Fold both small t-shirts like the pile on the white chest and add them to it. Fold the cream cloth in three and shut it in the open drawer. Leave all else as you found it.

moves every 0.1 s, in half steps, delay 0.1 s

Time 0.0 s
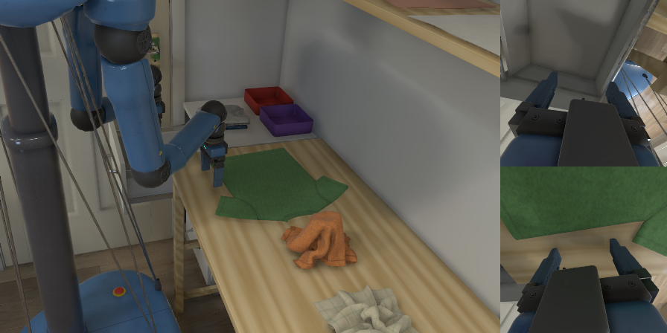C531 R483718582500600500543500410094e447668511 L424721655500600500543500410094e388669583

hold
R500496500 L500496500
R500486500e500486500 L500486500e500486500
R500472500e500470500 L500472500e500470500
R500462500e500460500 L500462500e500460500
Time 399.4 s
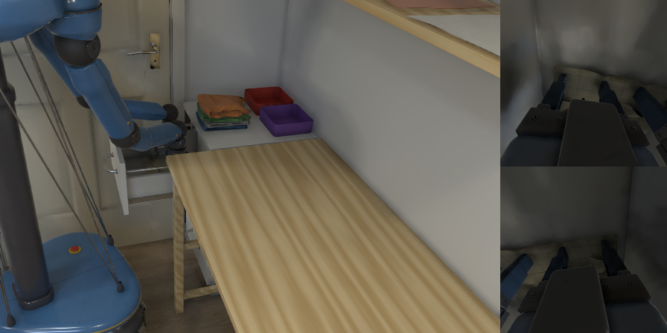C531 R447775659501600500533500406064e413688593 L434775695500600500534500406063e367688662

R503490499 L501492503
R501482498 L499482502
R501474498502500501490 L498472499500500500493
R495474496500500500494 L492474499
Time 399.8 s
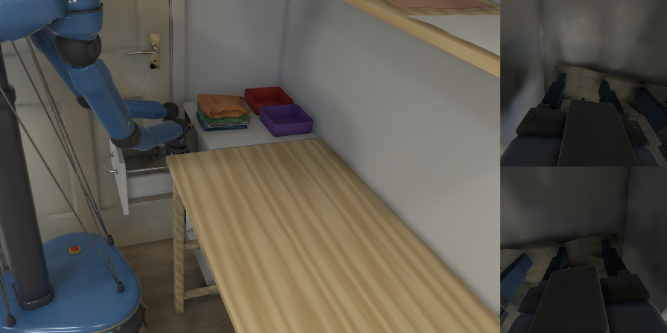C531 R447773659500600500534500406064e413688592 L434773695500600500535500406063e366689662

R491480495500500500482 L485480499500500500483
R488488493 L479488499
R485494490499500502477 L473494498500500500472
R485496488 L470496499
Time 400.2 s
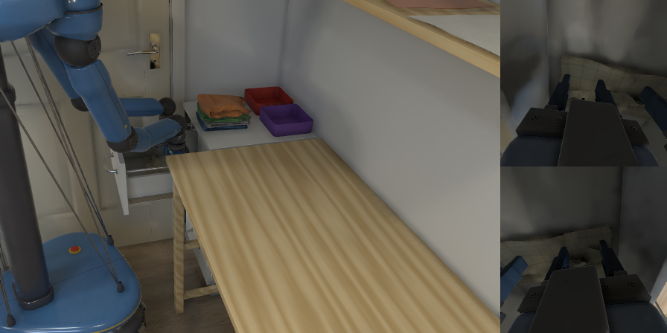C531 R445769658500600500534500406058e411690589 L431769695501600500535500406042e362690660

R485496488500500500472 L470496499499500502495
R488496491 L477496498
R491498495 L484498498500500500500
hold
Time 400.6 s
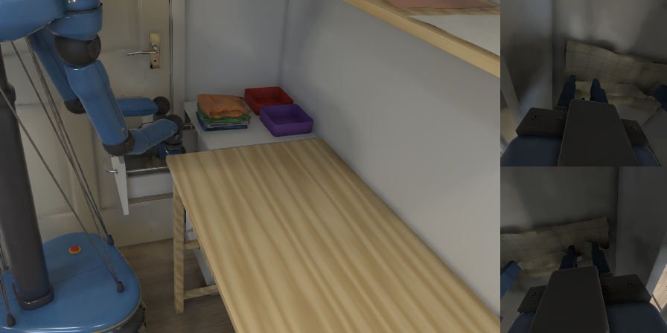C531 R443768656500600500534500406030e409691586 L425768695500600500535500406030e356692658

R498500499
hold
hold
R501502498 L500504500
R503506497 L499510502
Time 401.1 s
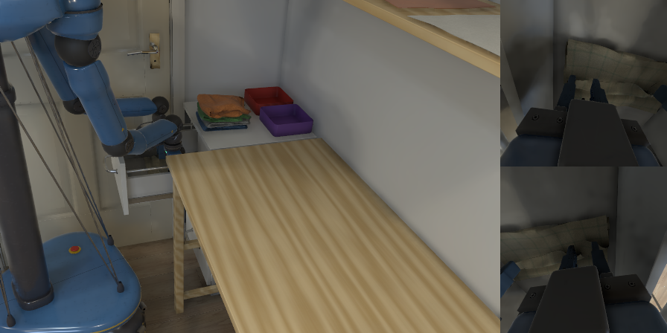C531 R442768656500600500534500406030e408691585 L425768695500600500535500406030e355693658

R505512493 L497514501
R505514493 L497518501
R504516495 L499518502
R503516499 L500514500
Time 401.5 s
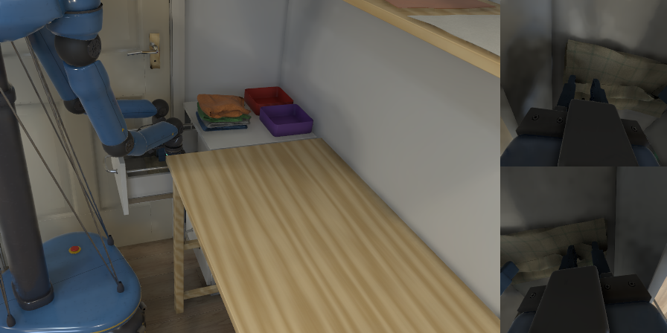C531 R443771654500600500534500406030e409691585 L424772695500600500535500406030e356693658

R501514498 L500508500
R501510498 L500506500
R500510500 L500508500
R500510500 L500510500
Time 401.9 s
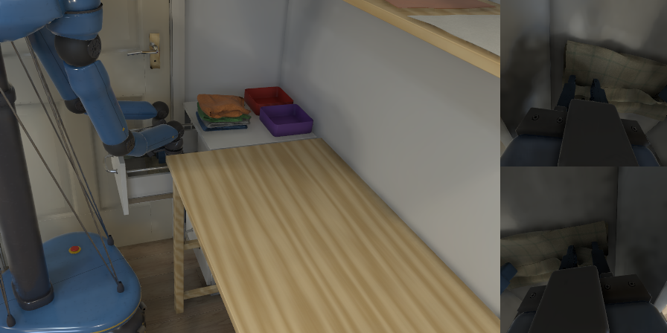C531 R443774654500600500534500406030e409691586 L424774695500600500535500406030e357692658

R498510499 L500510500
R500508500 L502508501
R500504500 L500504500
R500504500500500500497
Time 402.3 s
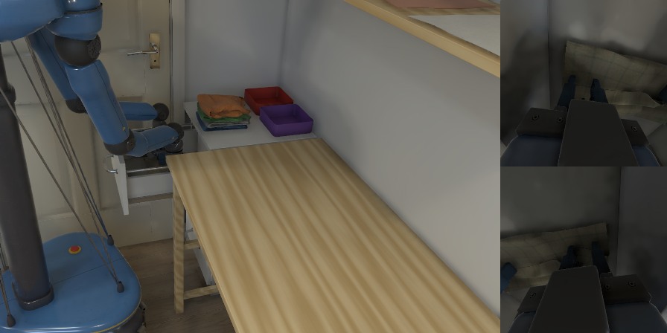C531 R443776654500600500534500406031e410691586 L425776695500600500535500406030e357692659

R500504500500500500493 L498504499500500500493
hold
hold
L498504499498500499504
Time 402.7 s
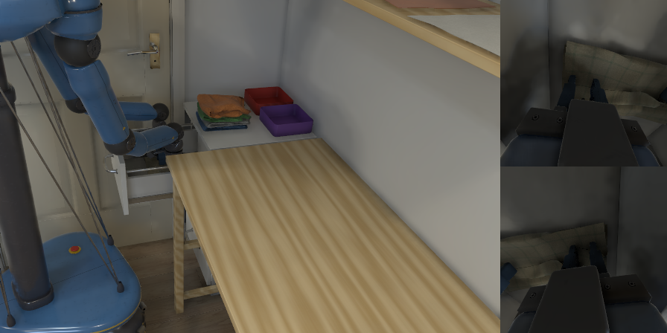C531 R443776654500600500534500406024e410691587 L424776695500600501535500406025e357692659

hold
hold
R500504500500500500497 L499504497499500502497
hold
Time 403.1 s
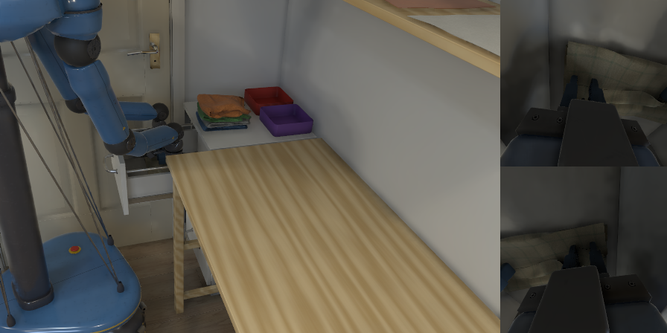C531 R443776654500600500534500406021e410691587 L424776695501600500535500406024e357692659

L498504499500500500495
hold
hold
hold
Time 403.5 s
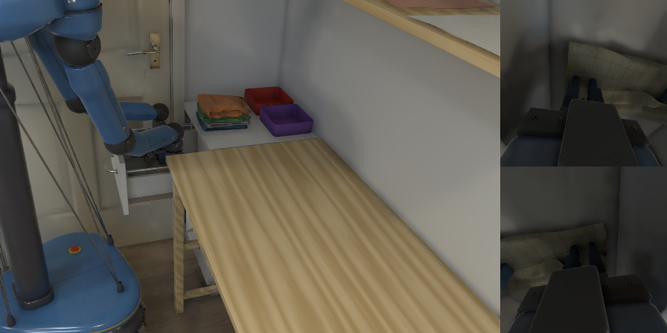C531 R443776654500600500534500406021e410691587 L424776695500600501535500406020e357692659

R498504499502500501494 L499504497498500499496
hold
R500504500500500500500
hold
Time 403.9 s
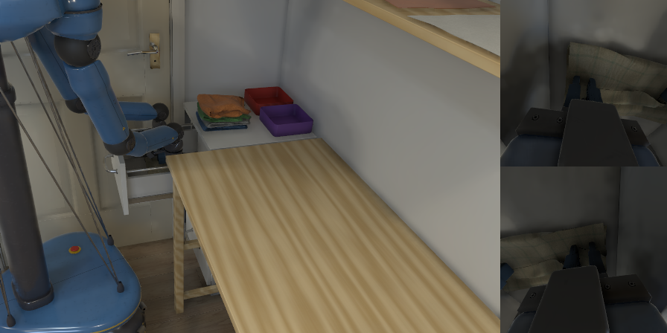C531 R443776654500600500534500406016e410691586 L424776695501600500535500406016e357692659

hold
R500504500500500500496 L498504499499500502495
hold
hold
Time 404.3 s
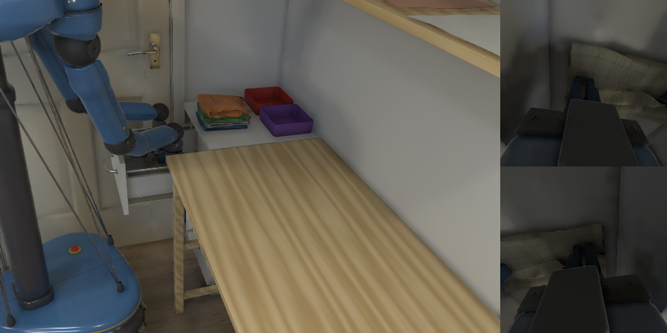C531 R443776654500600499534499406012e410691587 L424776695500600500535500406011e358692659

R499504502502500501494 L499504497500500500494
R499504502502500501494 L499504497500500500494
R498502499500500500495
hold
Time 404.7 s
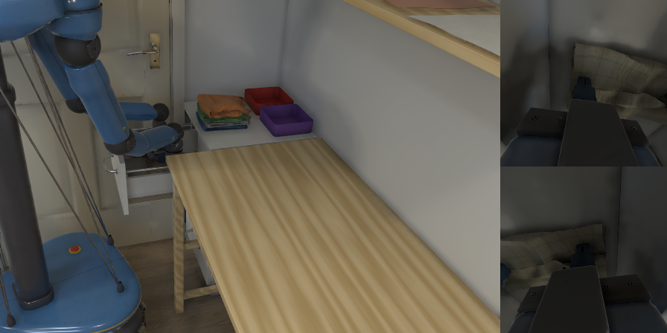C531 R443776654500600500534500406000e410691587 L425776695500600501535501406001e358692659

hold
hold
hold
hold
R501504498
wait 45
R498500499 L498500499
R498496499 L498496499
R499492497 L499492497
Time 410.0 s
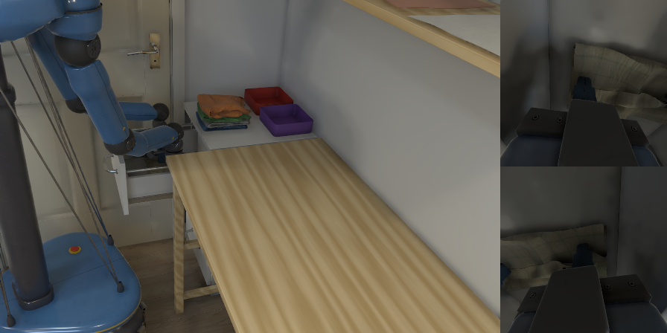C531 R443776654500600500534500406000e410691587 L424775695500600501535501406001e357692659

R498488499 L498488499
R498486499 L498486499
R498486499 L498486499
R500488500 L498490499
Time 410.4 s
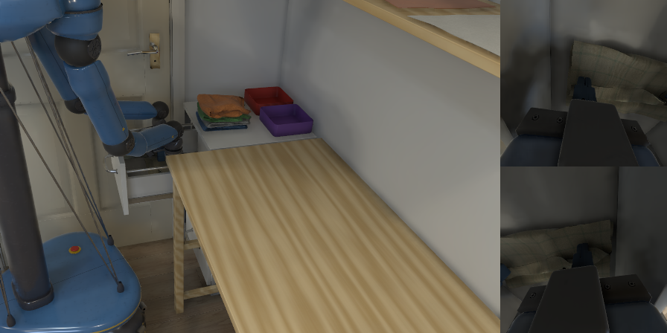C531 R443773654500600500534500406000e409691585 L424773695500600500535500406001e356692658

R500492500 L498494499
hold
hold
hold
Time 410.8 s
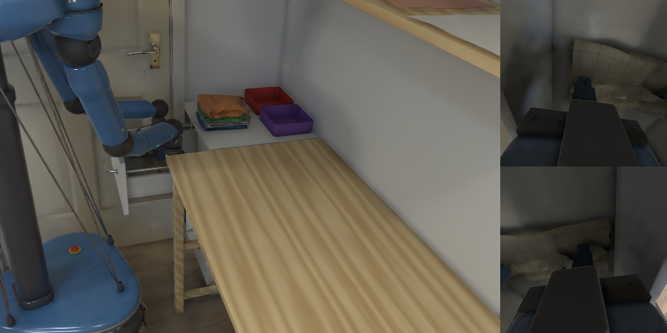C531 R443772654500600500534500406000e409691585 L424772695500600500535500406001e356693658

hold
R502494505 L506494500500500500507
R503490508 L513490501500500500513
R505488515 L516490502
R506488519 L520490503500500500525
R502494522 L525496503
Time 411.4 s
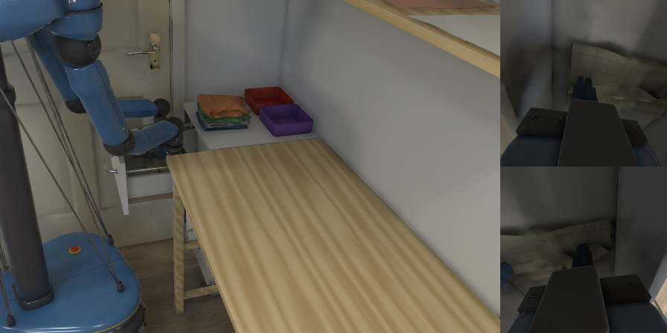C531 R444770656500600500534500406000e409691587 L426770695500600500535500406010e357692659

R501500526 L525502501500500500513
R500504528 L527504502
R500506528 L525506503500500500506
R498510523 L520510503
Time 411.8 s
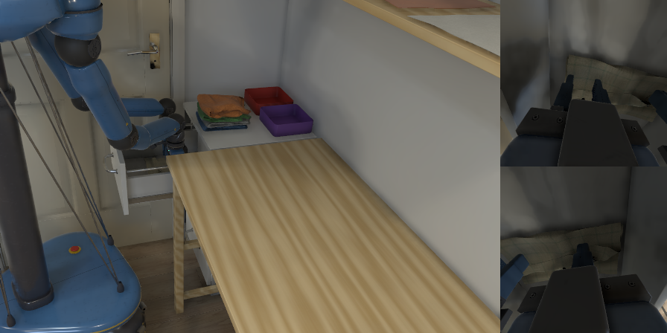C531 R444769662500600500534500406000e411688592 L432770696500600500535500406037e363690661

R498514516 L515512501
R499514508 L508514501
R497512501 L502512501
R497510501 L500512500
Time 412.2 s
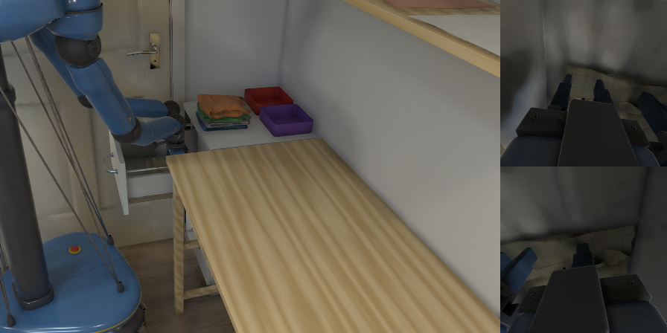C531 R444772665500600500534500406000e413686597 L435773696500600500535500406043e368688663

R497510501 L498512499
R500510500 L500512500
R499510497 L500510500
R494506498 L498508499
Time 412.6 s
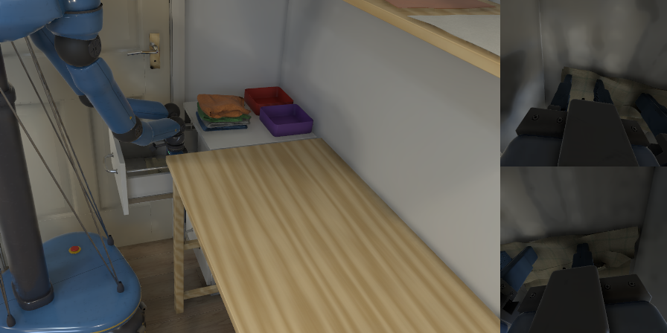C531 R443775665500600500534500406000e413685598 L435775696500600500535500406043e369687663

R491502496
R487502495
R485500494
R483500494
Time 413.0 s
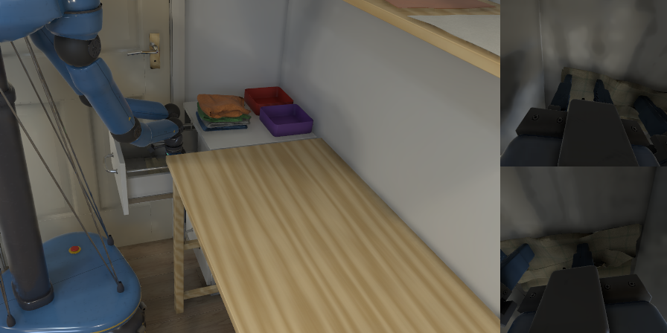C531 R441776665500600500534500406000e412686597 L435776696500600501535501406043e369687663

R483500494
R483500494
R482500495
R483502494
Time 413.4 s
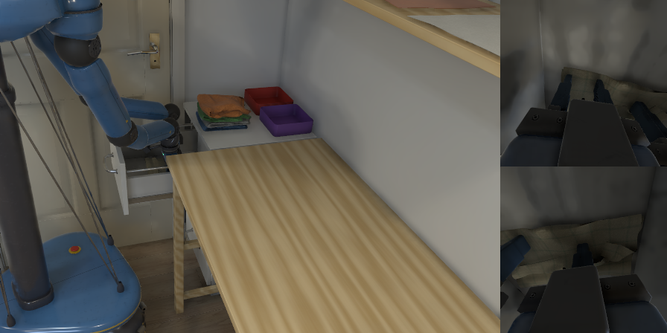C531 R438775663500600500534500406000e410688594 L435776696500600501535501406043e369687663

R483500494
R483500494
R482500495
R482500495
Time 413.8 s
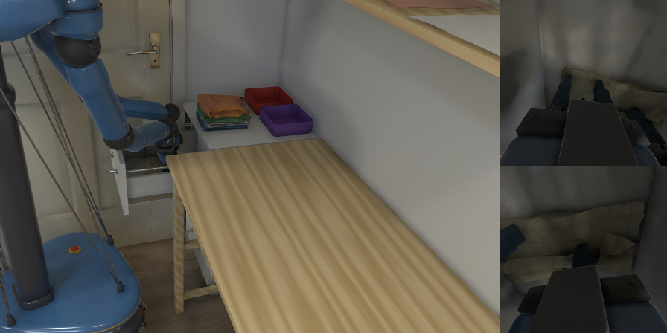C531 R434776662500600500534500406000e408689591 L435776696500600501535501406043e369687663

R483500494
R481500493
R481500493
R483500494
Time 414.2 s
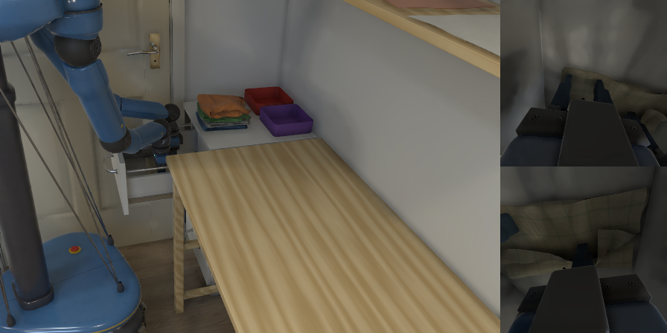C531 R430775660500600500534500406000e406691589 L435776696500600501535501406043e369687663

R485500494
R487500495
R490500498
hold
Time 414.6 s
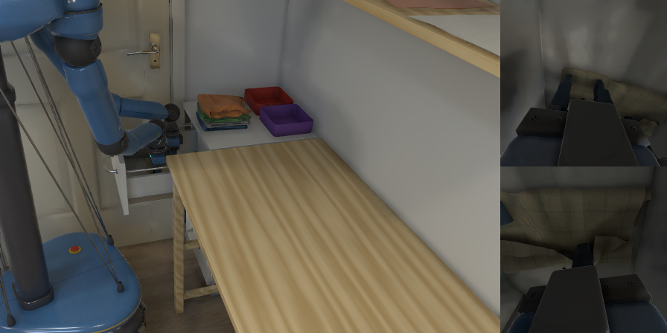C531 R426775659500600500534500406000e404692586 L435776696500600501535501406043e369687663

hold
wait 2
R501498496
R502498494
R504498491
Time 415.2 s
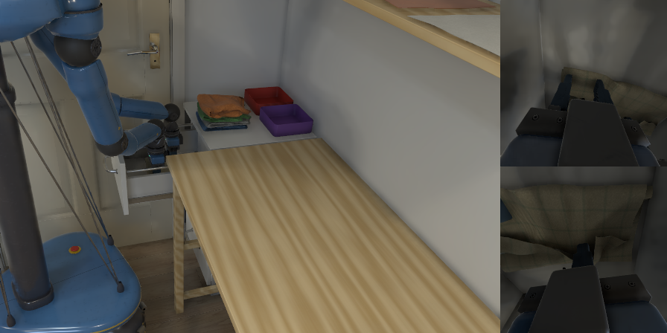C531 R425775659500600500534500406000e404692586 L435776696500600501535501406043e369687663

R504498489500500500510
R504500489500500500506
R504500489500500500508
R504500489
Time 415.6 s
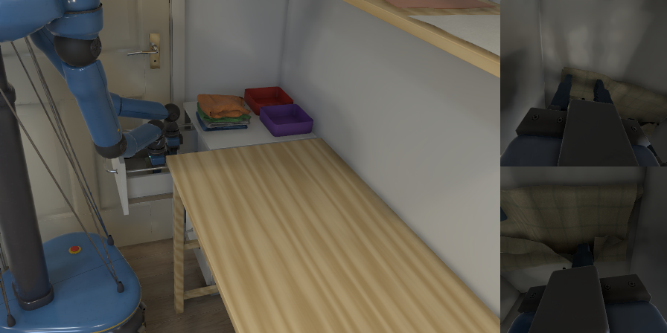C531 R426775656500600500534500406000e403693583 L435776696500600501535501406043e369687663

R505500487
R503500486500500500507
R502500488500500500509
R504500489
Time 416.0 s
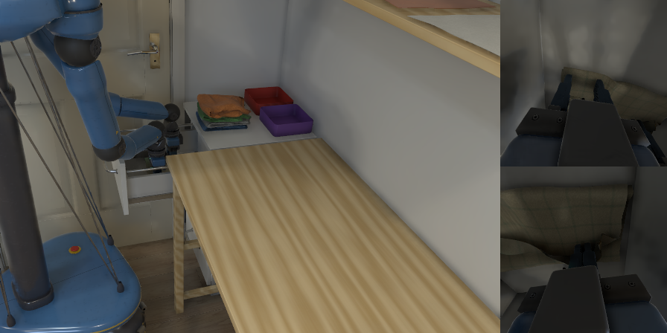C531 R427775653500600500534500406009e403693580 L435776696500600501535501406043e369687663

R504500489500500500509
R502500488
R500500489500500500540
R497502490498500499540
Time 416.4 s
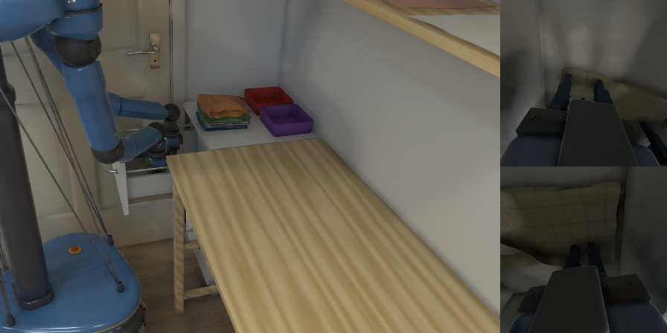C531 R428775651500600501534501406020e402694578 L435776696500600501535501406043e369687663

R492502493498500499540
R491500496500500500530
R494500498
R496500499
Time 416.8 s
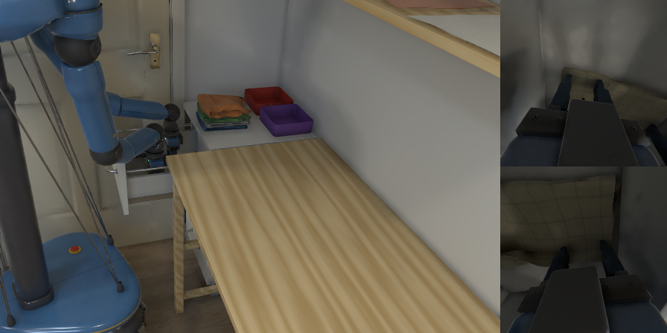C531 R426775649500600500534500406060e401695576 L435776696500600501535501406043e369687663

R496500500
R496500500499500502500
R496500499499500504500
hold
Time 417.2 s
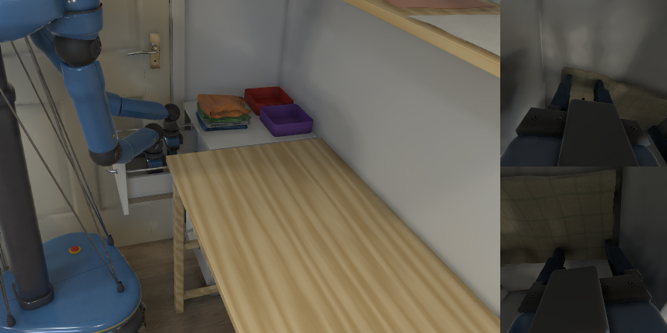C531 R425775649500600500534500406078e401695576 L435776696500600501535501406043e369687663

hold
hold
R500502500
R500506500
R499508502501500498500
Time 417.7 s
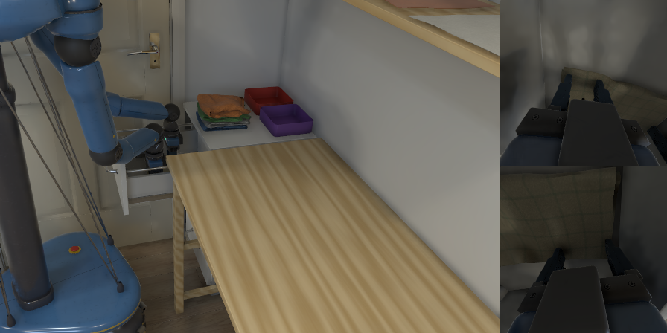C531 R425775648499600500534500406078e401695576 L435776696500600501535501406043e369687663

R501506503
R502504501501500498497 L496506499
R500504500500500500490 L494506498
R500502500500500500490 L491506496
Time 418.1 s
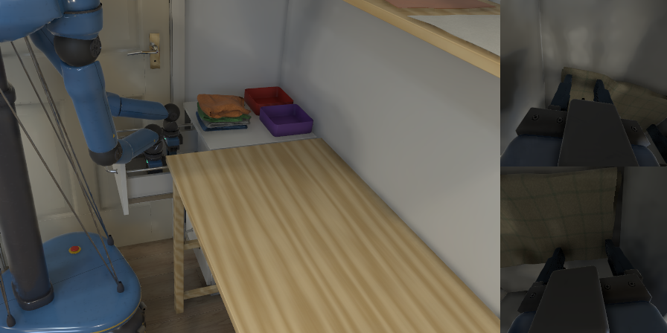C531 R425776649500600500534500406078e401695576 L435776696500600501535501406043e369687663

R500502500502500501490 L487506495
R500504500502500501510 L485506494
R500504500500500500509 L487506495
L487506495
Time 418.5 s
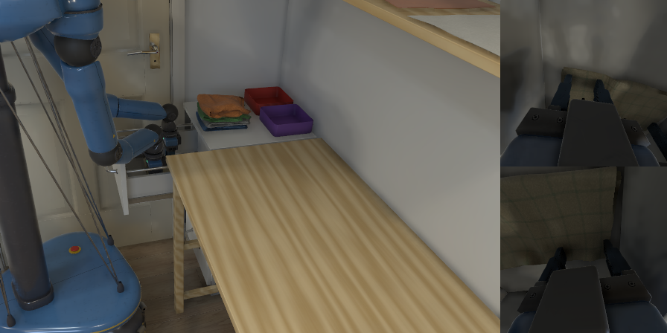C531 R425776649500600500534500406080e401695576 L433776695501600501535501406043e366688662

L487506495497500501500
L489506496
R501502498 L491506496
R500494500 L493498497
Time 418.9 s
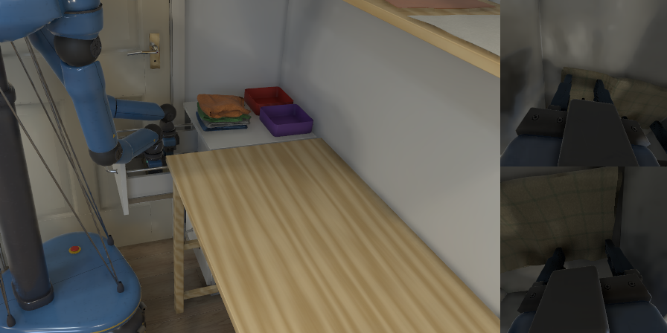C531 R425776649500600500534500406078e401695576 L432776695501600501535501406043e364689661

R502486501 L494488498
R503478503 L496478499
R504470506500500500495 L494470498
R509470505 L488468493
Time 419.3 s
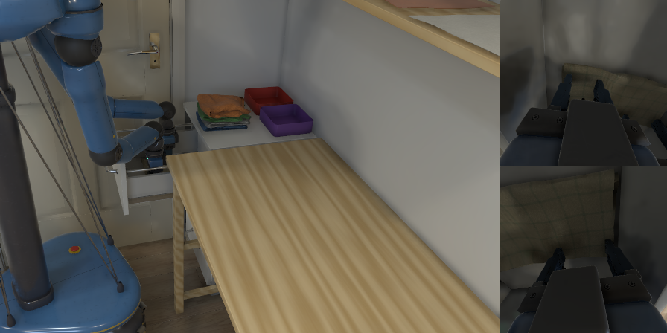C531 R426772649500600500534500406078e401695575 L431772695500600500535500406043e363690660

R512472507500500500490 L482472491
R514476509 L478476490
R515476510500500500495 L478476491
R515474510 L478476491
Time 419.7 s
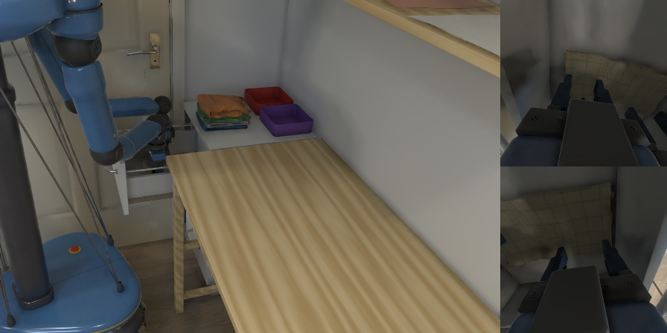C531 R428766651500600500534500406063e402694576 L427766693500600500535500406043e357692658

R516476508500500500497 L478476490
R512482507 L482480491
R507488505 L487488495
R503492503 L494494498
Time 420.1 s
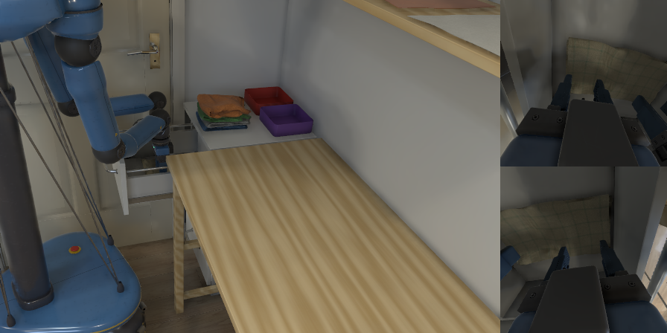C531 R431761653500600500534500406060e403694578 L422761691500600500535500406043e352694655

R502498501
hold
hold
R500498500 L495502496500500500504
L491506490500500500510
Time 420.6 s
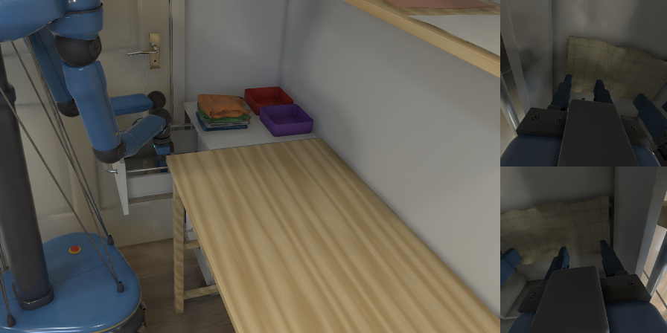C531 R432761653500600500534500406060e403694579 L422761691500600500535500406043e351694655

R501496498 L486510486
R501496498 L482512485500500500513
R499496497 L479512481
R498494499 L480512480500500500506
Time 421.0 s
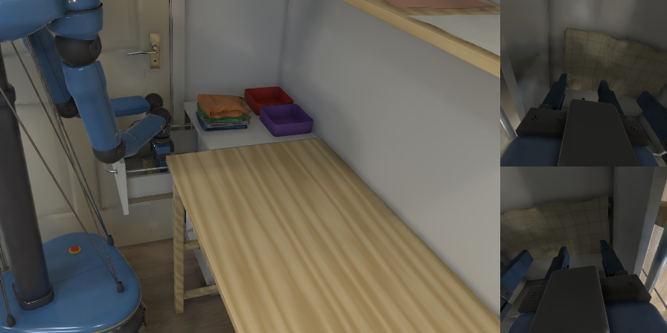C531 R432760653500600500534500406060e403694578 L419763688500600500535500406060e348695653

R500494500 L481514482
R501496498 L483514483
R501496498 L486518486
R500494500 L488522491
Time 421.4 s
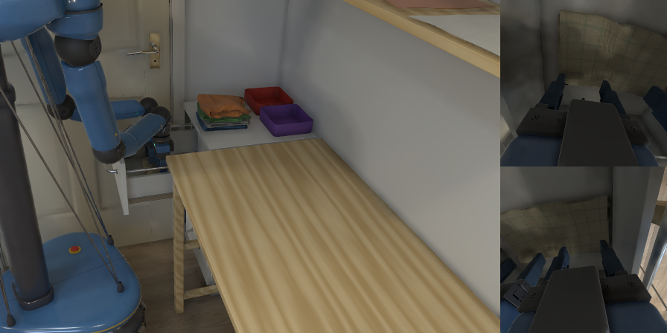C531 R432759652500600500534500406060e403694578 L415766684500600500535500406066e343696650

R500492500 L493526497
R500492500 L494528498
R500494500 L496522499
R500494500 L498514499
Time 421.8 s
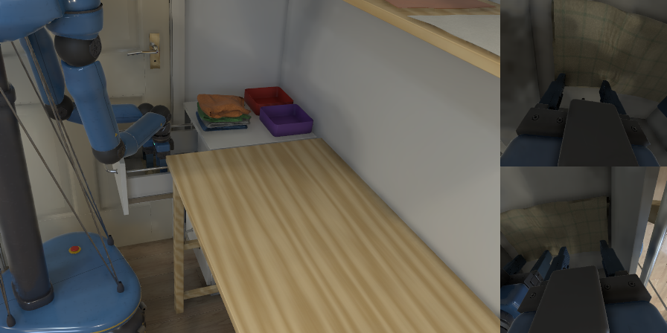C531 R432758652500600500534500406060e403694578 L413772683500600500535500406066e342696650

L498510499
R500496500 L498512499
R500494500 L500512500
R500494500 L500510500
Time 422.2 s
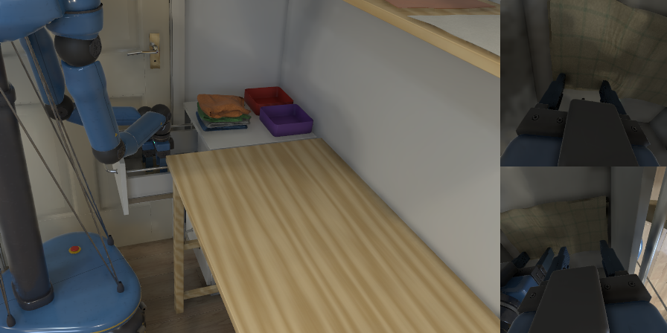C531 R432757652500600500534500406060e403694578 L412775682500600500535500406066e342696650

R500496500
R500496500 L498504499
R500496500
R500496500 L500502500
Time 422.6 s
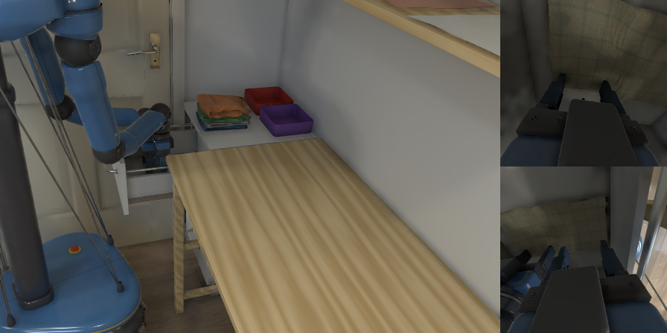C531 R432756652500600500534500406060e403694578 L412776682500600500535500406066e342696650

R500496500 L500494500
L500484500
R500498500 L502472501
R500496500 L504462501
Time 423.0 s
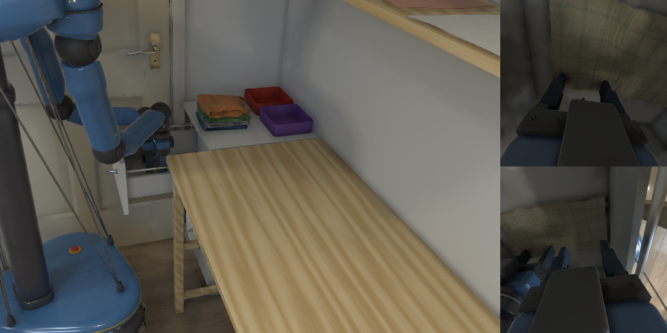C531 R432755652500600500534500406060e403694578 L412774683500600500535500406066e342696650

R500494500 L506460502
R500494500 L507462503
R500494500 L511462504
R500494500 L511462504
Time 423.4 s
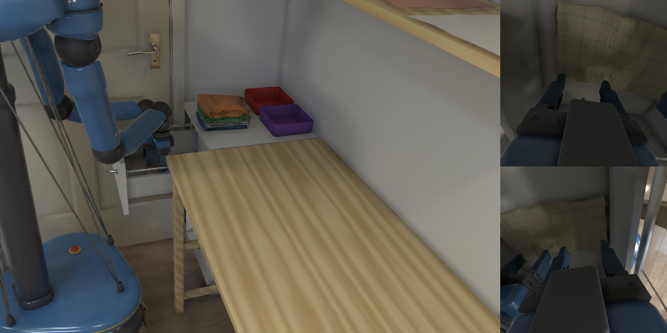C531 R432754652500600500534500406060e403694578 L414766683500600500535500406066e342696650

R500492500 L511460506
R500492500 L511462506
L507472503
R500496500 L504480501
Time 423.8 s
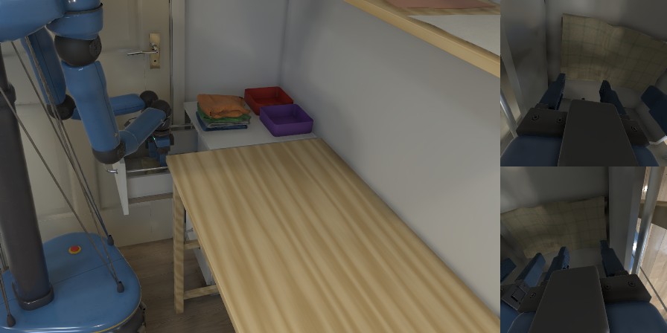C531 R432752652500600500534500406060e403694578 L416757684500600500535500406066e344696651

L502490501
hold
L500500500
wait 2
R500494500 L500492500
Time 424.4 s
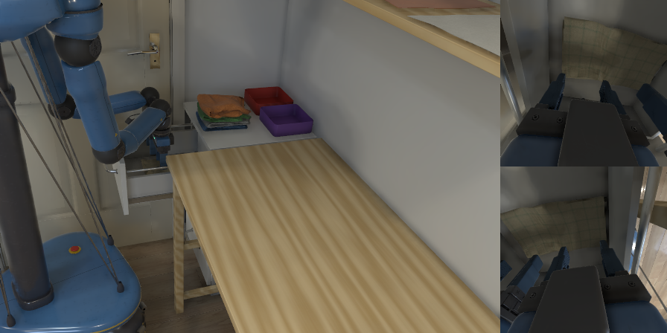C531 R432752652500600500534500406060e403694578 L417755685500600500535500406066e344696651

R500482500e500482500 L500480500e498482499
R500468500e500466500 L500470500e498466499
R498458499e500458500 L500460500e498458499
R498450499e500460500 L500450500e500460500
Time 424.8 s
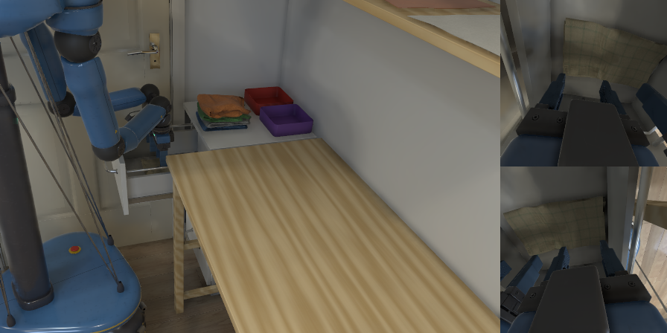C531 R432748653500600500534500406060e403690578 L417750685500600500535500406066e344692651

R500450500e500460500 L500450500e500460500
R500458500e500460500 L500458500e498460499
R501462498e500460500 L500462500e498460499
R501462498e500460500 L500462500e498460499
